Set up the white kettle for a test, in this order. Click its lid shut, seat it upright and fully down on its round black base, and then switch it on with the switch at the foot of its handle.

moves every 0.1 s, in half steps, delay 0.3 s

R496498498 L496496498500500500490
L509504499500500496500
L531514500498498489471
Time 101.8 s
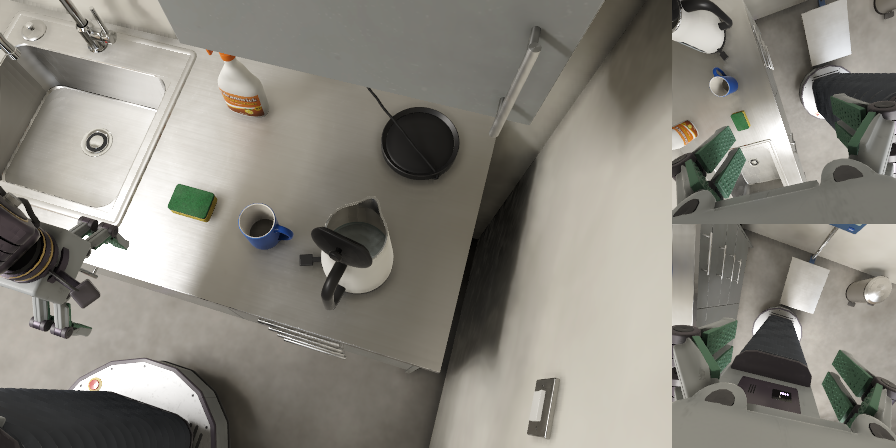C571 R397660189499600500471500404112e349621102 L410674289500600500472500404112e331643346

L555526502497496483500
L575536502496494477473
L587544502494492474500
L593546503493492469469
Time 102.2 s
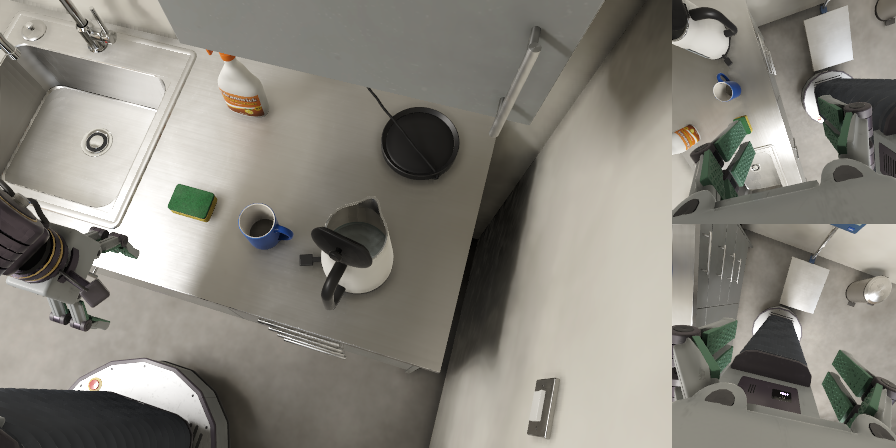C571 R396660188499600500471499404112e349621102 L417677289507600499473501404083e334644347

L593544503493492469500e520512507
L592542501493492469469
L593542503495492468500
L593544503495494468473
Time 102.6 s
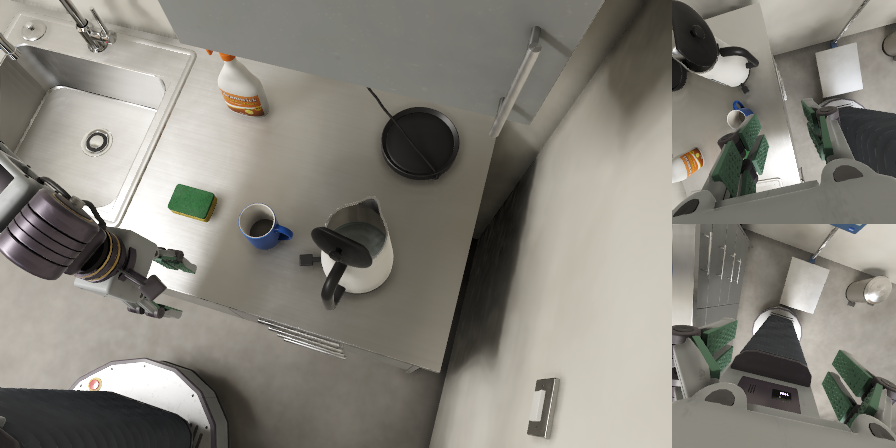C571 R397660189499600500471499404112e349621102 L438688291526596495479501402044e339647348

L591544504494494471500
L588540503494492471484
L571532502495494475500
L549522501496496481500
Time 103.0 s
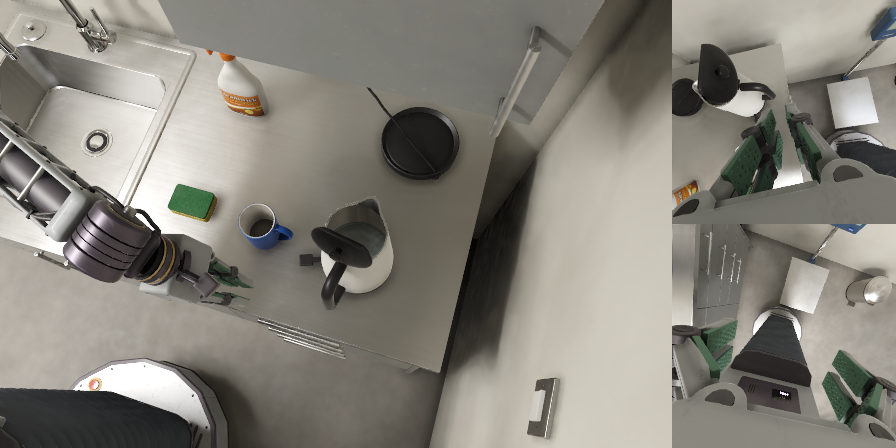C571 R397660189499600500471499404112e349621102 L458698292546588493484501401007e346651350

L526508501497498488500
L506500499
hold
hold
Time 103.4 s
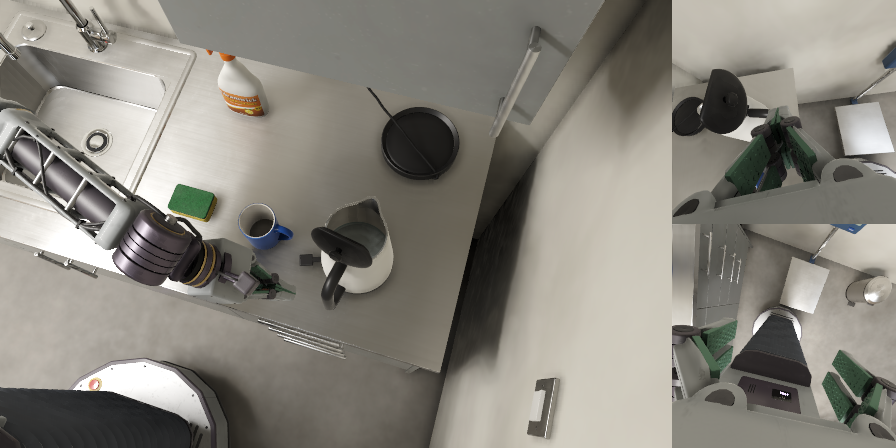C571 R397660189499600500471499404112e349621102 L470704292558581492487500401000e351655350

hold
hold
hold
L496494498
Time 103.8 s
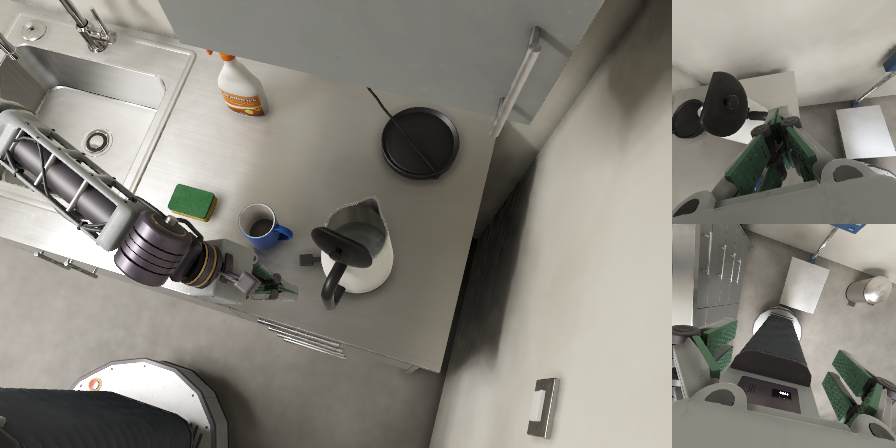C571 R397660189499600500471499404112e349621102 L470704292558581492487500401000e351655350

hold
L495494499
hold
L497496499
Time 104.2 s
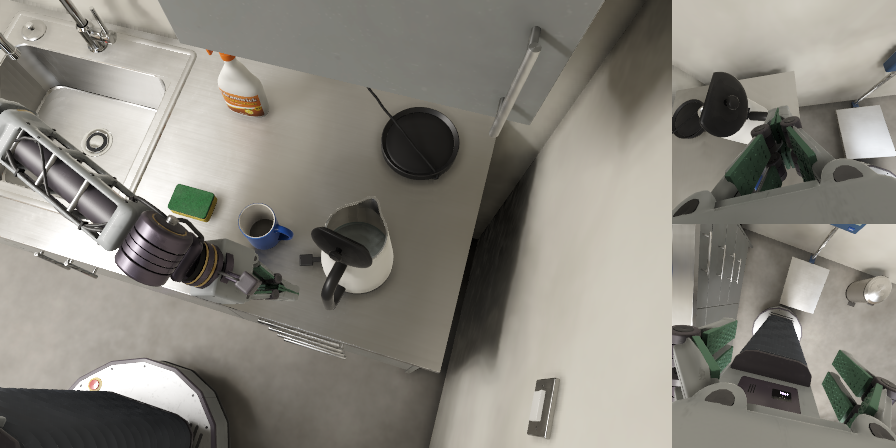C571 R397660189499600500471499404112e349621102 L470704292558581492487500401000e351655350

L503498501
L520504509501498495500
L542512519500498488500
L561520529497500483500
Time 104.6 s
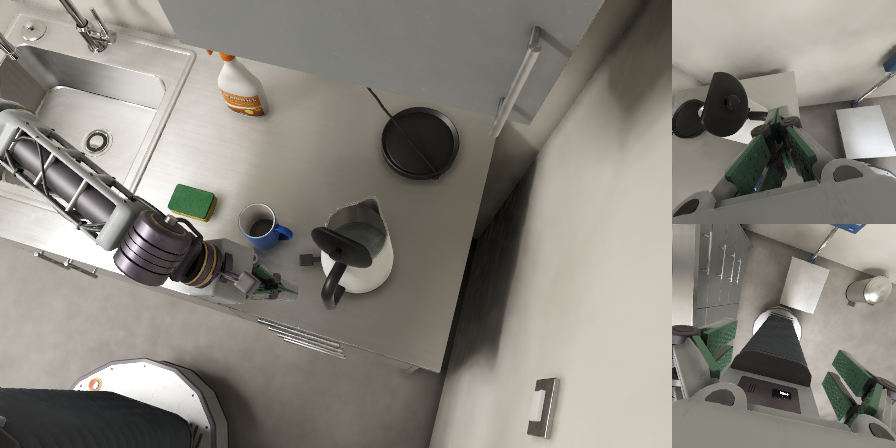C571 R397660189499600500471499404112e349621102 L471704292558581492487500401000e351655350

L572522539497500479500
L565516550497500479500
L552508560497500479500
L539498565498500478500
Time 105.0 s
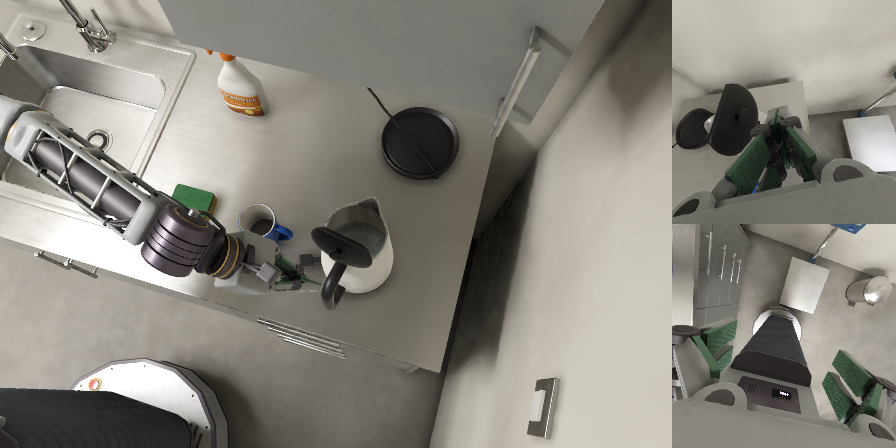C571 R397660189499600500471499404112e349621102 L483708298567574492488500401000e356659351

L531494568498498478500
L528494570499498479500
L527496568498500480500
L527502565498500480500
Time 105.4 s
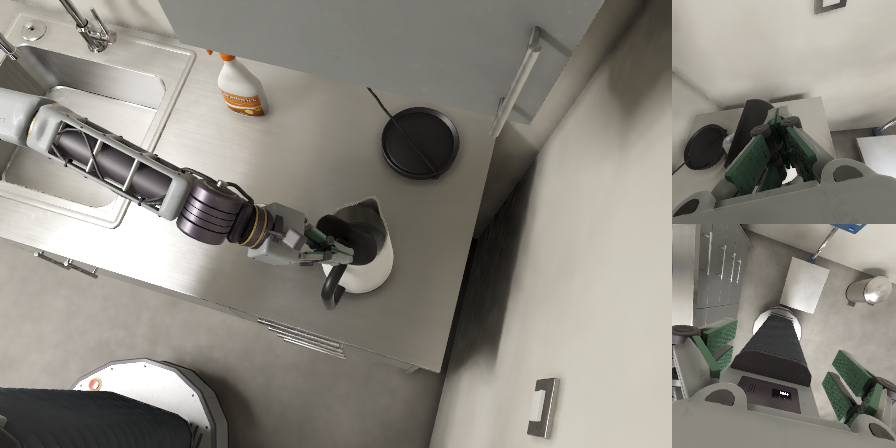C571 R397660189499600500471499404112e349621102 L494710312577563490488500401000e354659351

L522508557499498482500
L513520534
L504526514500500496500
L499522503
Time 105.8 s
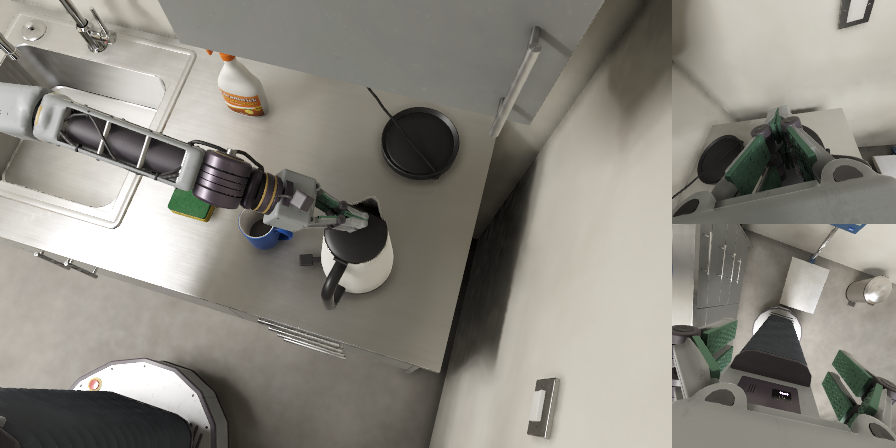C571 R397660189499600500471499404112e349621102 L500711326585551490488500401000e353660351

L496516498
L496512498
L495512499
hold
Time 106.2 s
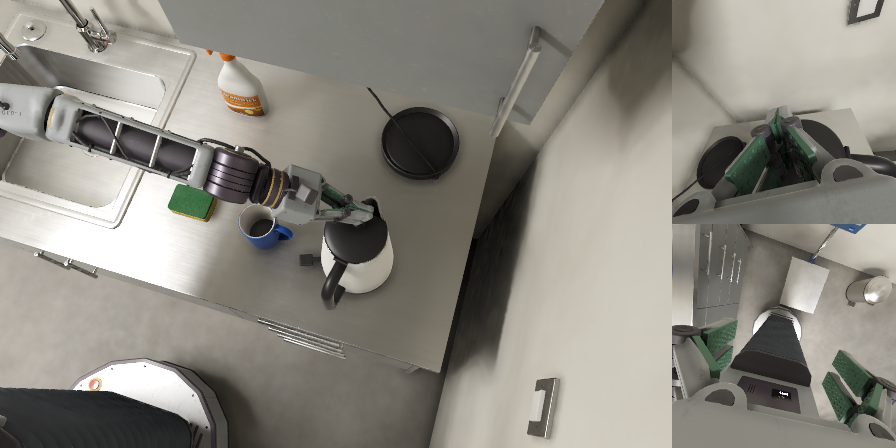C571 R397660189499600500471499404112e349621102 L501717328586550489488500401000e355661352

hold
L496510498
L496514498
L496518498
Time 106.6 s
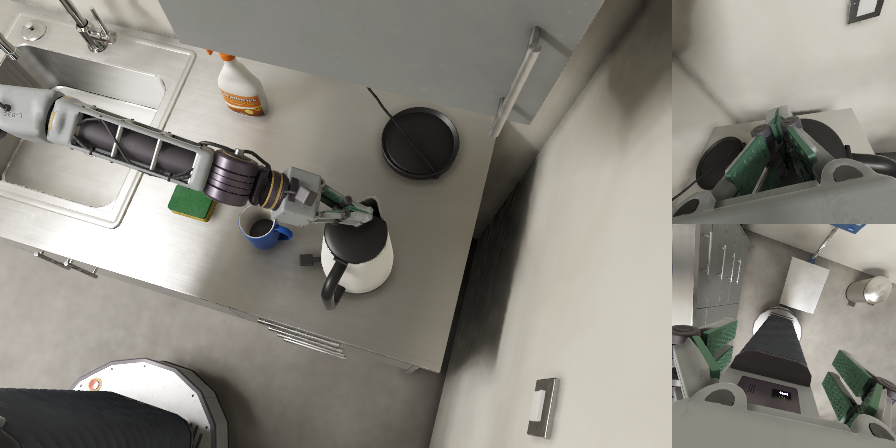C571 R397660188499600500471499404112e349621102 L501718328587549489488500401000e355662352

L496518498
hold
hold
L492494495
L486476492500502504510
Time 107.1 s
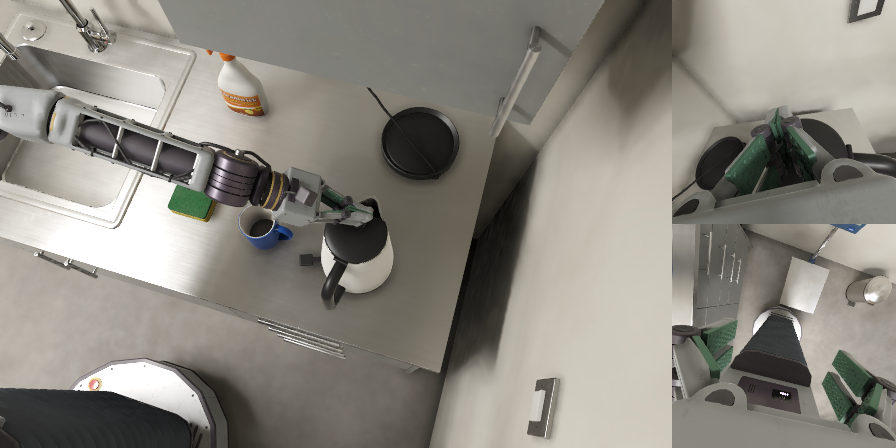C571 R396660189499600500471499404112e349621102 L501718329587548489488500401000e355662352

L461470481499506503510
L432478468500510500522
L414492458500514500500
L411506455500516500523
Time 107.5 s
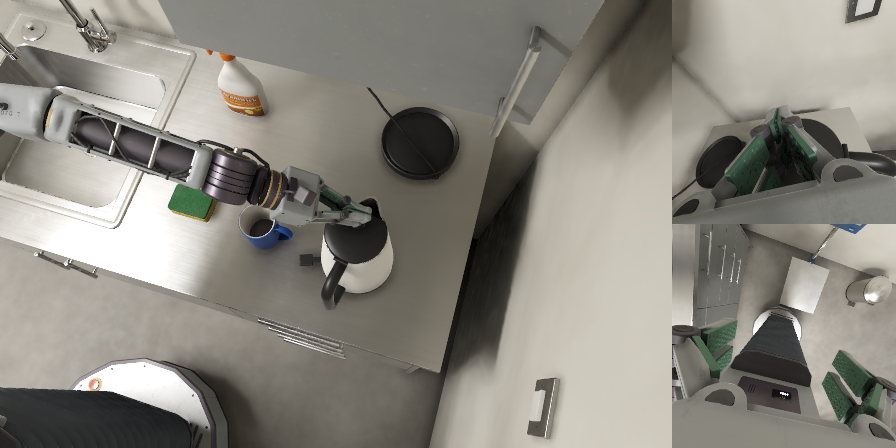C571 R397660189499600499471499404112e349621102 L498716327586550488486500401010e352658351

L420522455500516500500
L433534454499516503508e465508504
L453552456499518503500e482548517
L471572452498520501506e501570525
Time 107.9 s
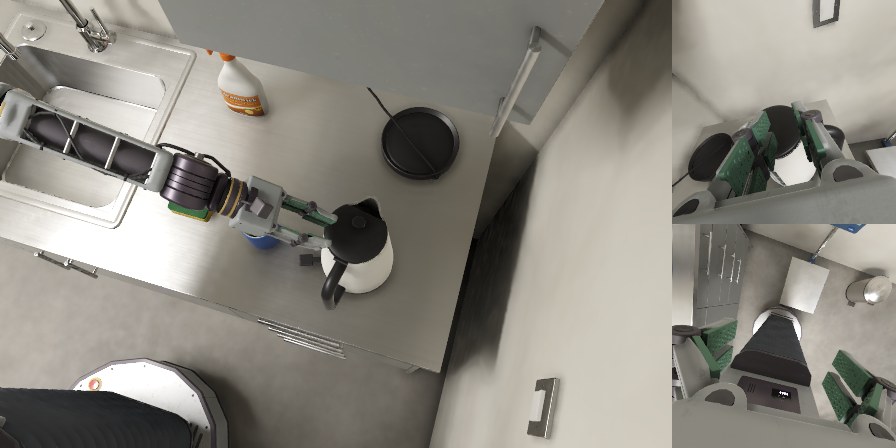C571 R396660188499600500471500404112e349621102 L480717319584550479475500403033e340648348

L487578454500520500500e517582525
L497574460501518502500e522580522
L500560469501514502500e527568514
L500540477500510500500
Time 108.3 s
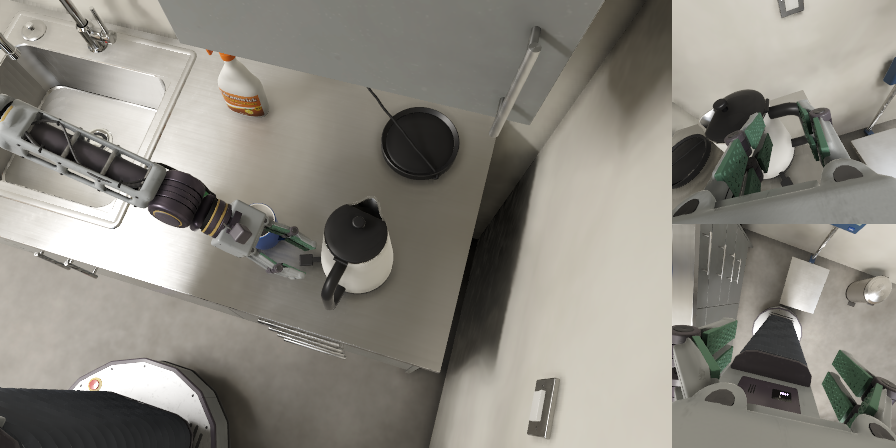C571 R397660189499600500471499404112e349622102 L473731309580551467463499407045e338659353

L496520486
L497504495
hold
hold
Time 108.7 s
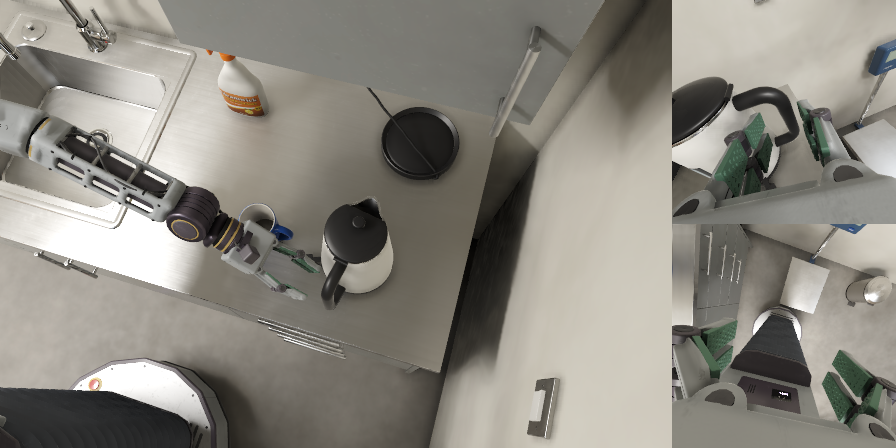C571 R397660189499600500471499404112e349621102 L474742304577551461455499411045e342670355

L510506494
L522512487
L523514484
L519510489
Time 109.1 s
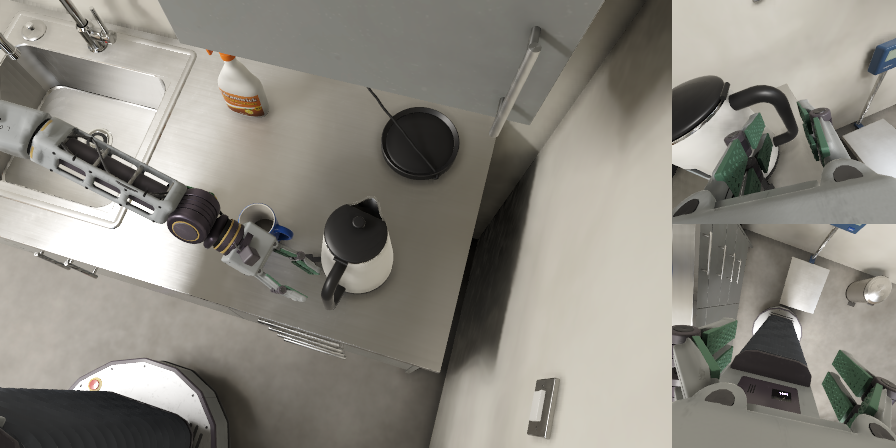C571 R396660189499600500471499404112e349621102 L475742304577551461456499410045e343670355

L513506490
L510504489500498500500
L511504491
Re502500503 L511506491e534486491
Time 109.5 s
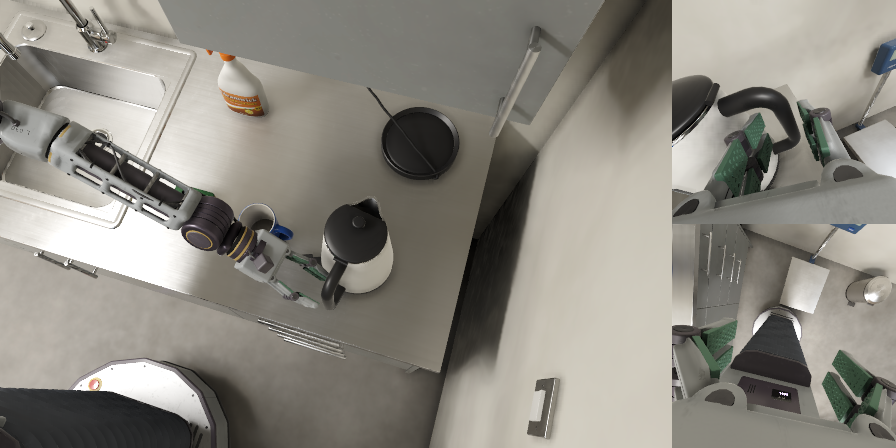C571 R397660189499600500471499404112e349621102 L480746301576551461455499411045e350670354

L511502491e531488489
L509504492e529490490
L509500492e527494491
L509498492e524494490
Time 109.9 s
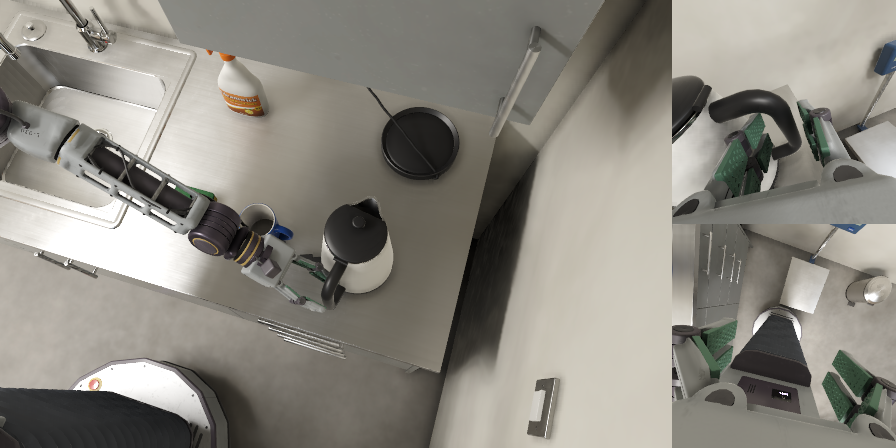C571 R397660189499600500471499404112e349621102 L482748300577552462456499410045e356666352

L509500492e524498490
L509500492
hold
hold
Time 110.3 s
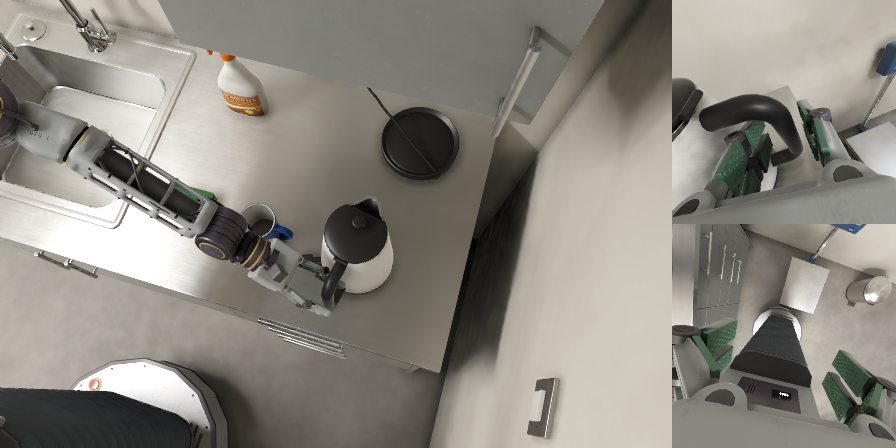C571 R397660189499600500471499404112e349621102 L485749298577551462456499410045e361664351

hold
L496496498500498500460
L498496497500498500460
L498496497500500500460
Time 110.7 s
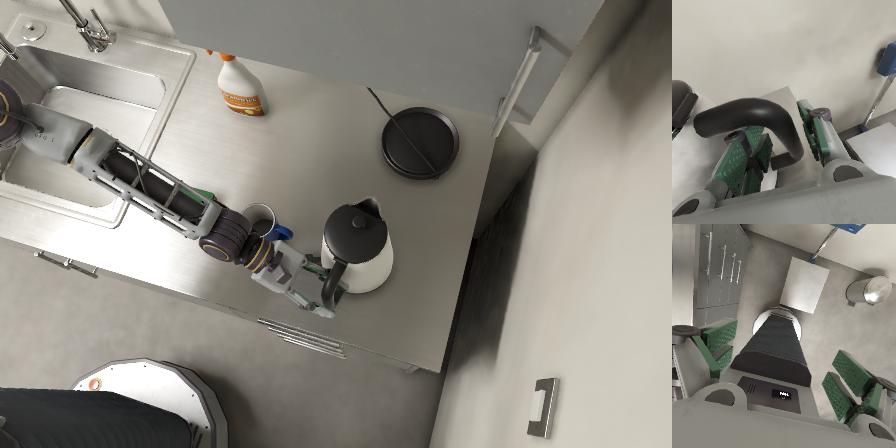C571 R397660189499600500471499404112e349621102 L486749298577551462456499410045e362664351

L498496497500500500463
hold
hold
L498492504
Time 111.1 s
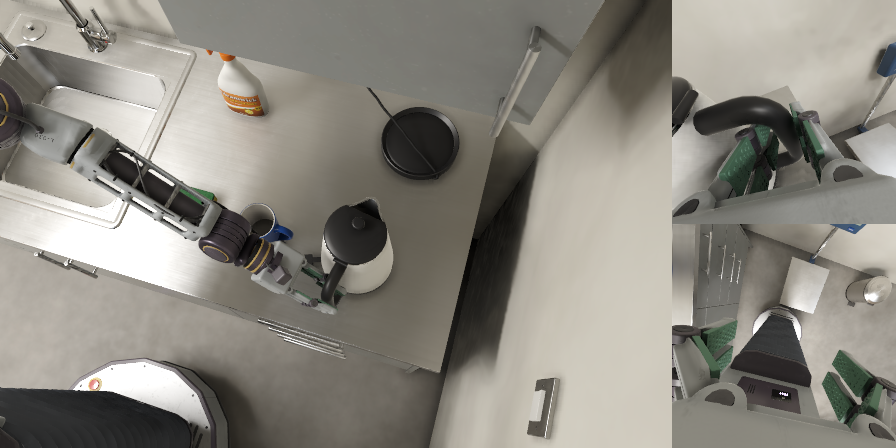C571 R397660189499600500471499404112e349621102 L486749297577552462457496410025e363663350

hold
hold
L497472507
L498452508
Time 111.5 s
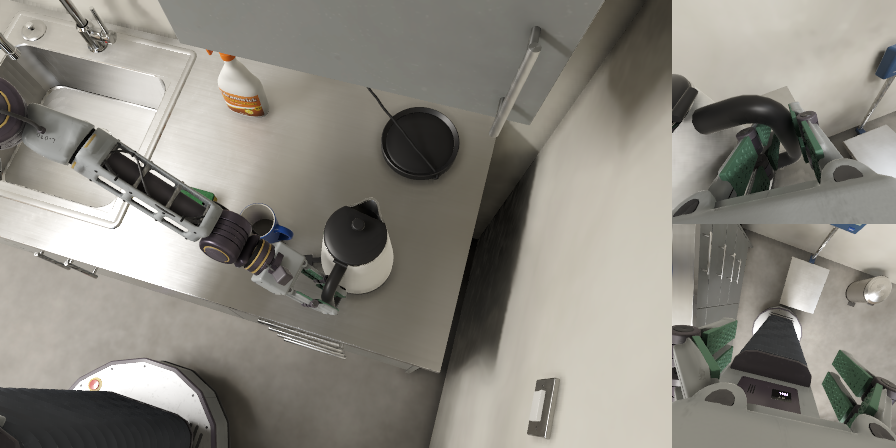C571 R397660189499600500471499404112e349621102 L486749297576552461457496410025e363664350

L507434516504500495500
L512430535508498493500
L521434555508494493500
L534448568508490493500
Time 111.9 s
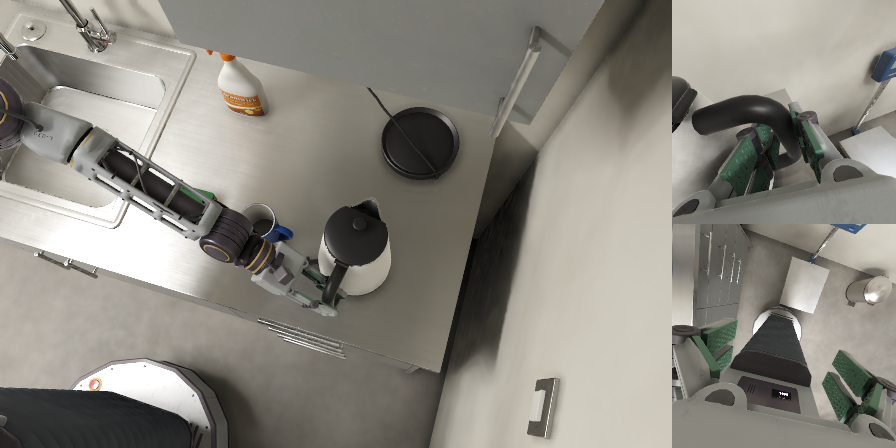C571 R397660189499600500471499404112e349621102 L487744297575552460457493410025e360666352

L544472578510488494500
L551484581510486494500
L553488585509486495500
L553488585509486495500
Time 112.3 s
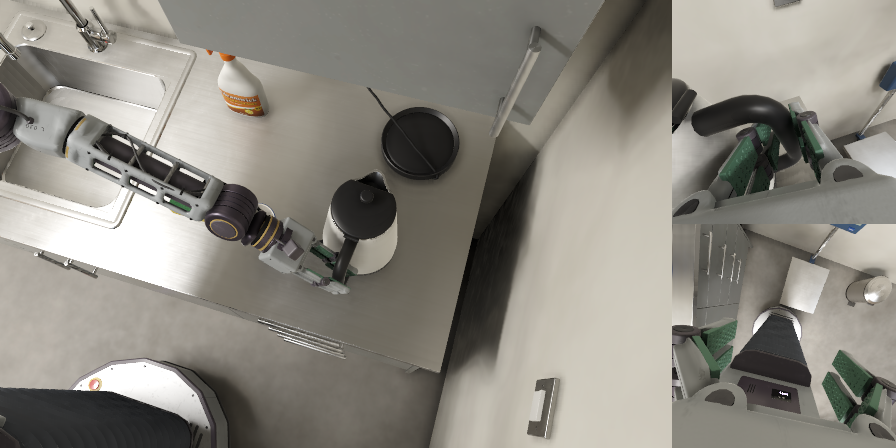C571 R396660189499600500471499404112e349621102 L495736308578552464463492408025e358669353

L551486586510484494500
L550488584511484496500
L550488584511484496500
L552488583511486496500
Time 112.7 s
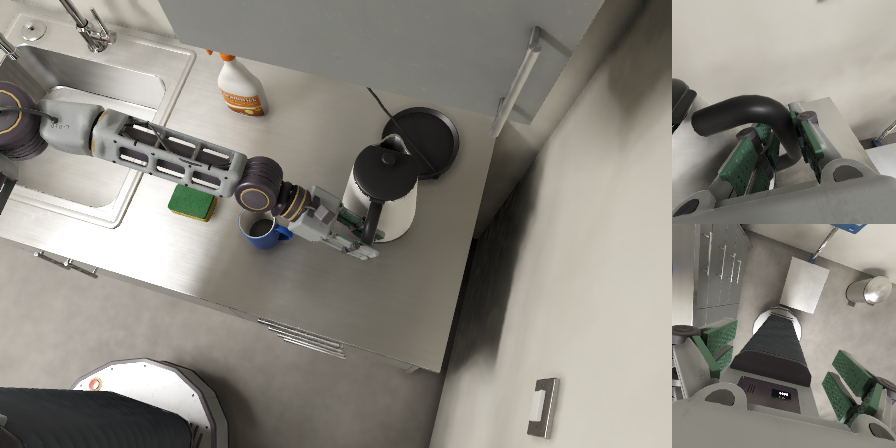C571 R397660189499600500471499404112e349621101 L508736326581552472472492404025e364676352

L553488585511486496500
L552488583510484497500
L550490580510484497500e553560471
L549488578510484497500e559562462
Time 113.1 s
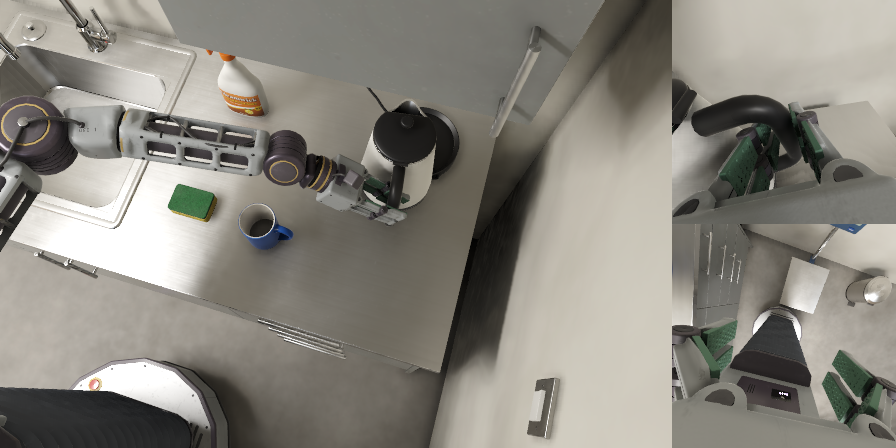C571 R397660189499600500471499404112e349621101 L520736343583552481482492402025e373685349

L542490570512486497500
L536492557510488497500
L521502536510492497500
L510508517
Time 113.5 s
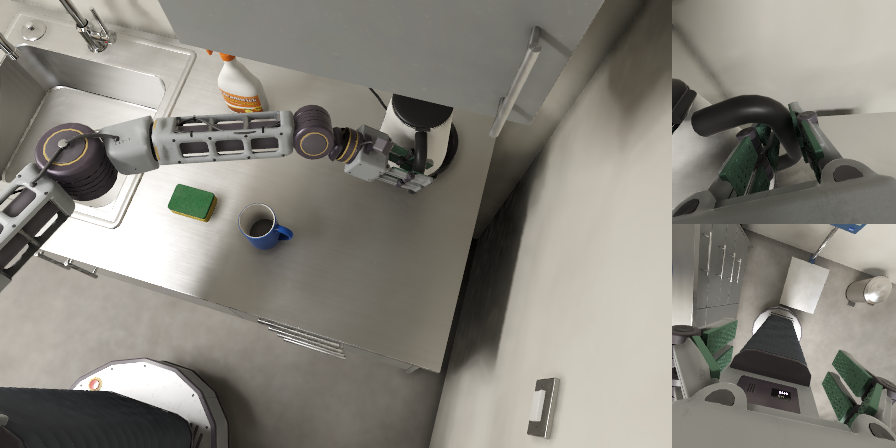C571 R397660189499600500471499404112e349621101 L532737360585552490492492401025e384697342

L501500506
L496490500511498498500
L492488498513498499500
L491488496513500499500
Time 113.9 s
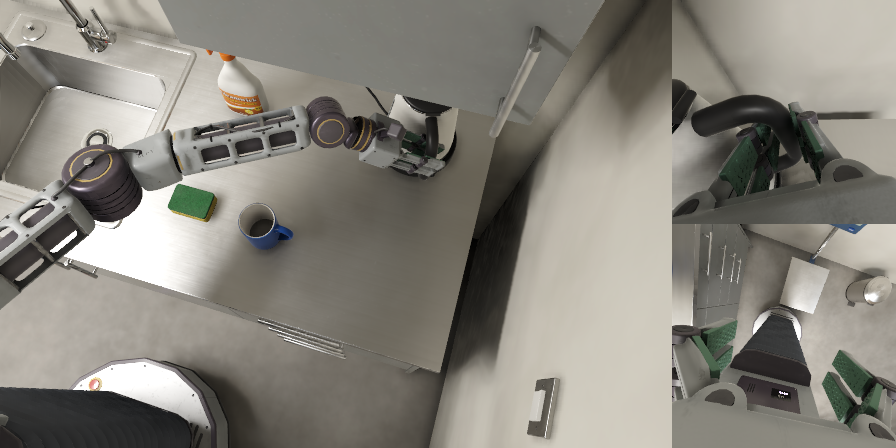C571 R397660189499600500471499404112e348621101 L536740366585552492496492400025e391701336

L492488498513502499500
L495488499513500499500
L495488499
hold
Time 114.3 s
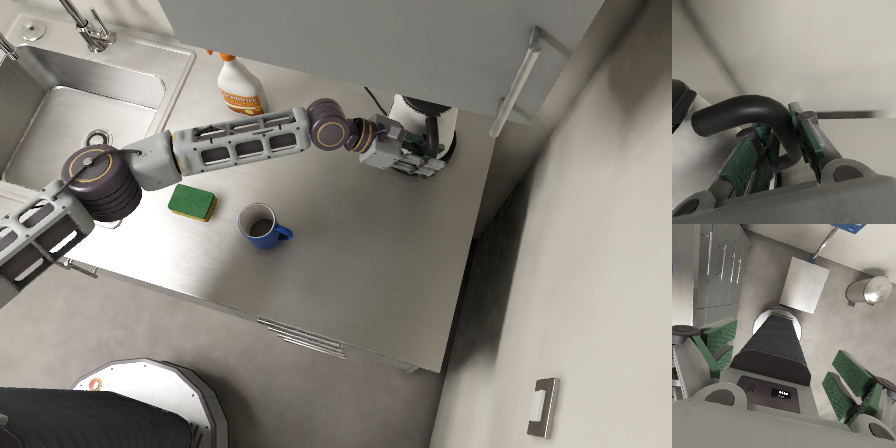C571 R397660189499600500471499404112e348621101 L536740366585552494496495400025e390700337

L492488498512502500500
L493490500
L492494502511500498500
L492498502508498498500
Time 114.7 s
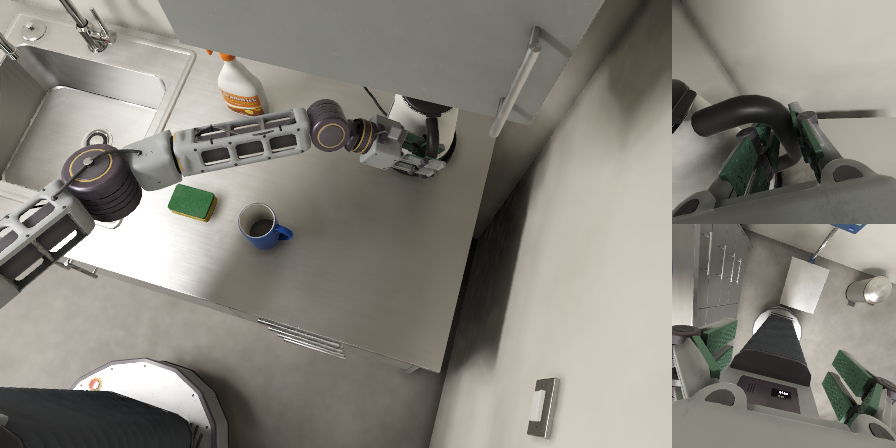C571 R397660189499600500471499404112e349621101 L536740366585552495496496400025e390700337

L492500502
L494500501
L495500499
L493500497
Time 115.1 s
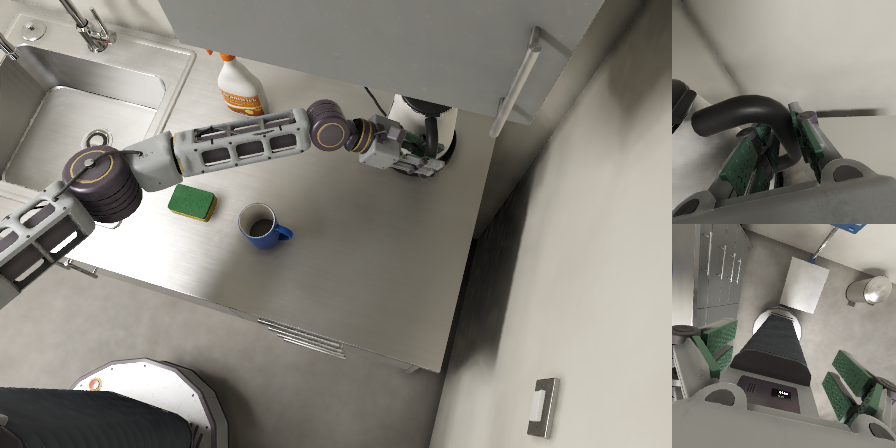C571 R397660189499600500471499404112e349621101 L536742367586552495497496400025e391701337

L493500497
L493500497
L492488495509500499500
hold
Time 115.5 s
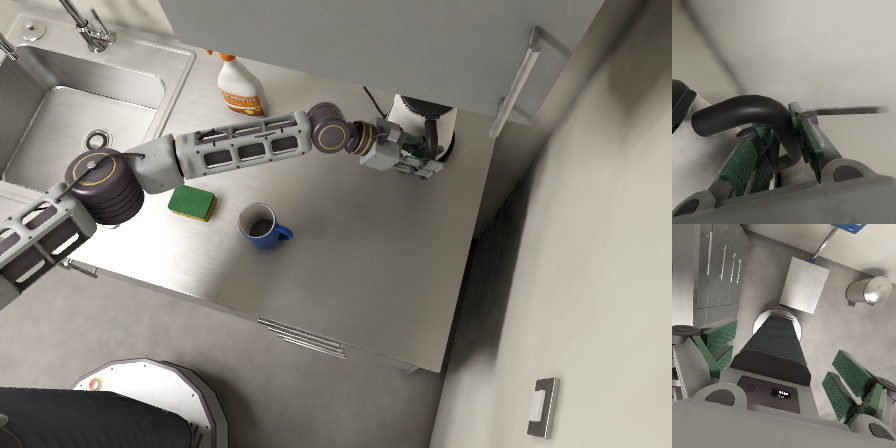C571 R397660189499600500471499404112e349621101 L536744367585552495497496400025e391702336

hold
hold
L493488500
hold
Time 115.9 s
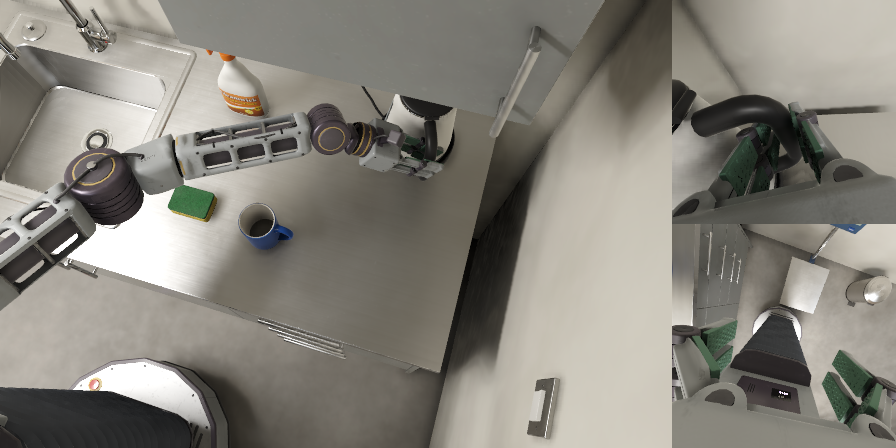C571 R397660189499600500471499404112e349621101 L536744366585552495497496400025e391702336

L496494500499500498522
hold
hold
hold
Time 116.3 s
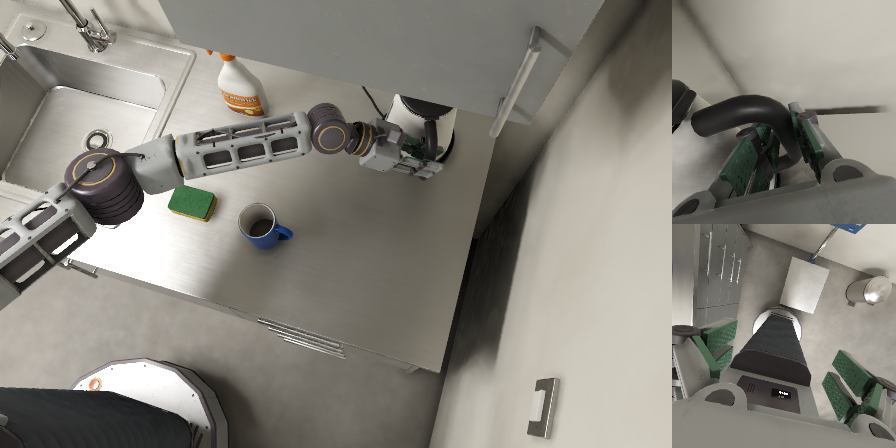C571 R397660189499600500471499404112e349621101 L536744367586551494497494400026e392702335

hold
L483494499
L465484500
L445472505
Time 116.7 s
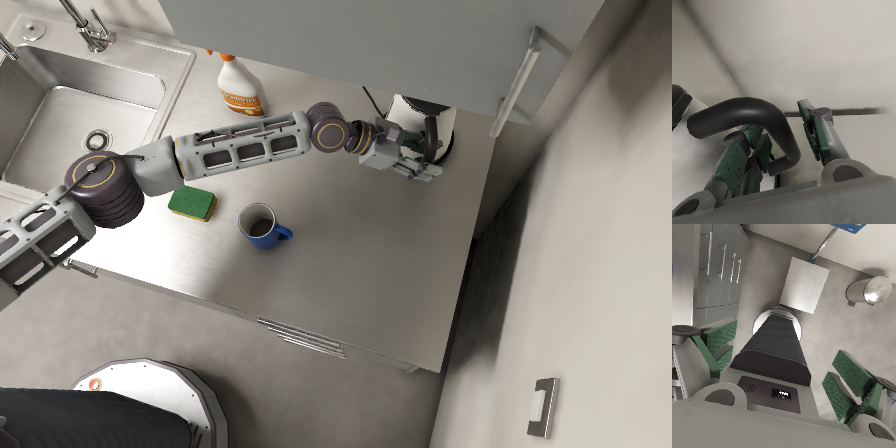C571 R397660188499600500471499404112e349621102 L536743367586551495497496400047e392703335

L430462504498500501486
L428472512500500504500
L434498525502498511470
L443522536503496517500
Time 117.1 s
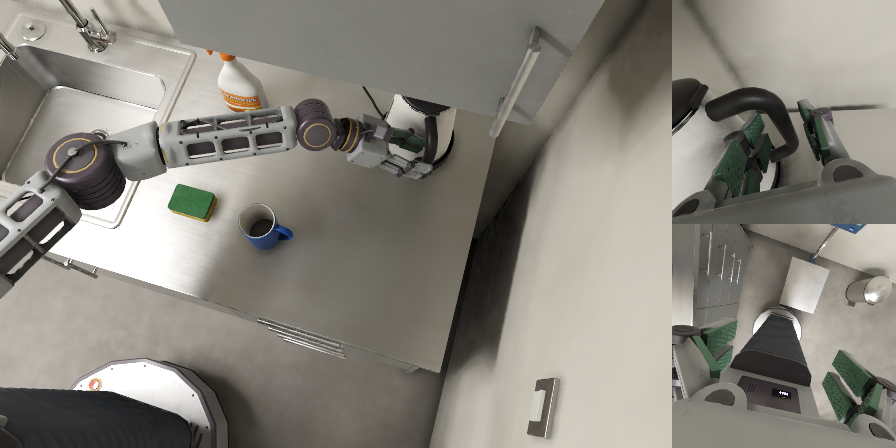C571 R397660189499600500471499404112e349621102 L526739368586551495497496400046e379695345

L449536544504494519478
L455544545503494517500
L459546541503496517500
L472542528503496512500
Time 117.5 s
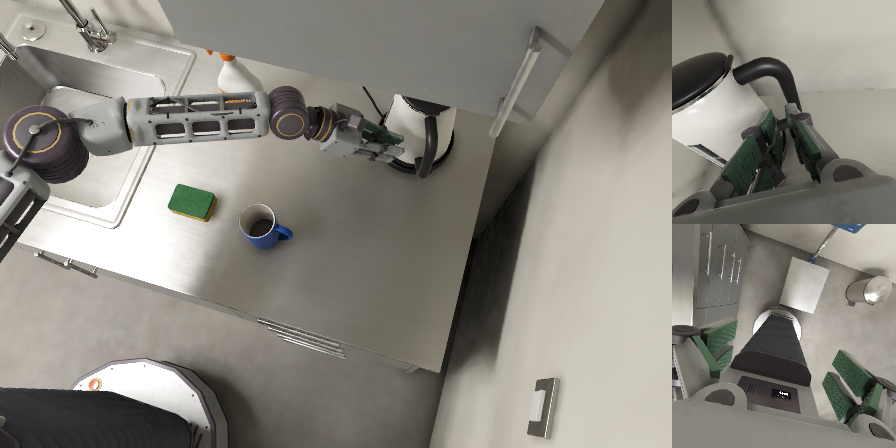C571 R397660188499600500471499404112e349621102 L514743375580560499501498400008e372686349

L488542514
L499538503
L504530500
L503516498
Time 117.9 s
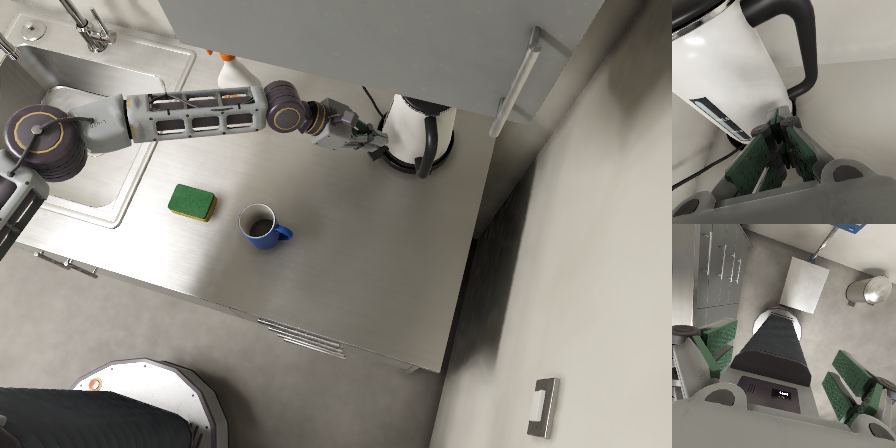C571 R397660189499600500471499404112e349621102 L509753382575567502503500400000e373688349

L499502498
hold
hold
hold
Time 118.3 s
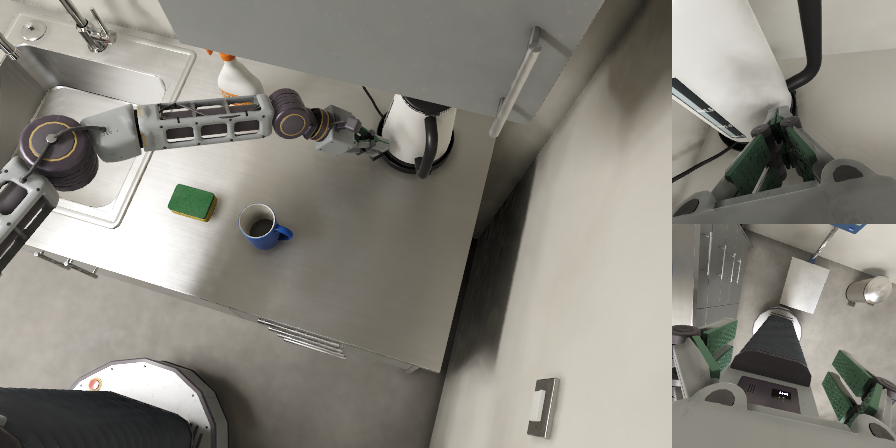C571 R397660189499600500471499404112e349621102 L510759382574567502504499400000e375692347

hold
L495496496
L493494497
hold
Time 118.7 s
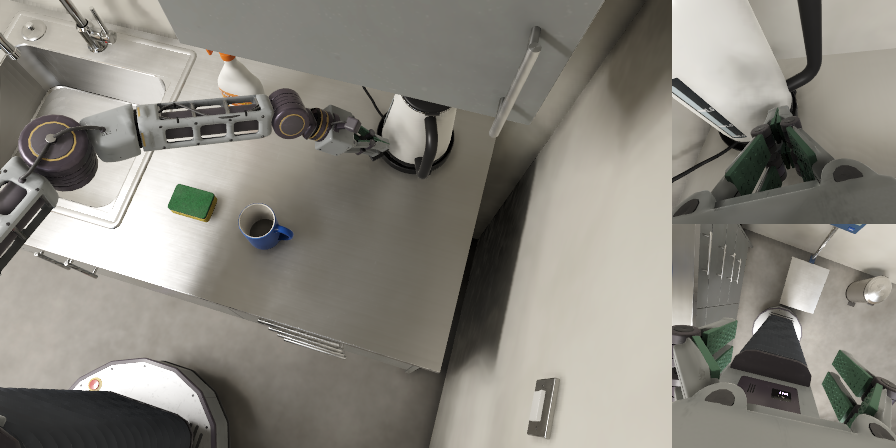C571 R397660189499600500471499404112e349621102 L510758382574567502504500400000e375692347

L496494498
hold
L496494498500500500510
L492482498500500500507
L487462498500500500514
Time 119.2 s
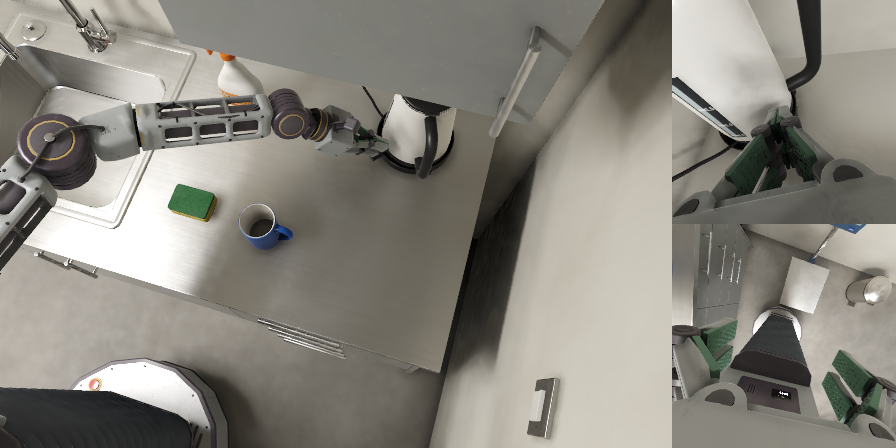C571 R397660189499600500471499404112e349621102 L510758382574567502504500400000e375692348

L490444492501500497500
L498436485501500495518
L516442472501500490500
L537450460501500486529
